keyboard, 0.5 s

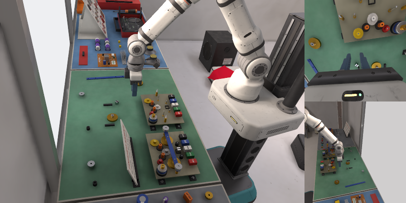R -13 655 867, 1 100 0, 14 0 -99, 27. Base. Camera 730, 7 63 77, 99 -10 0

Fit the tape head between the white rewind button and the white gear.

> a59 f21 s9 e31
